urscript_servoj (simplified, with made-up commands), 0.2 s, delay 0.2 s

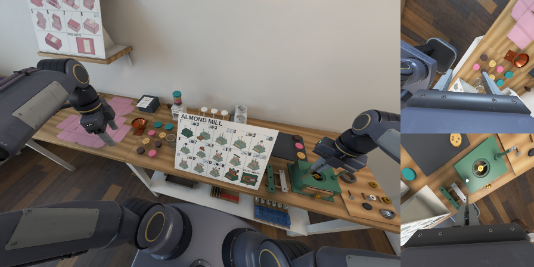R joints -13 2 -25 102 -19 73 23, 367 -346 200, 0 1 -100, -49 -87 0, 7. L joints -3 -15 -20 98 -24 90 103, 272 408 281, 0 -1 -100, 87 50 -1, 70. Torso joints 498. Base. Camera 46 19 658, 63 16 -76, 24 -97 0
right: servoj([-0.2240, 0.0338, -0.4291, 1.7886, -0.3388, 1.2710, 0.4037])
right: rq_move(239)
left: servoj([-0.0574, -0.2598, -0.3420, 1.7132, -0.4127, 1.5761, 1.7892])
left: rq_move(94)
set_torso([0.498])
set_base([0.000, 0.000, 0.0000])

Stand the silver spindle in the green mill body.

right: servoj([-0.0549, 0.2243, -0.5296, 1.5009, -0.2077, 1.2898, 0.3595])
right: rq_move(255)
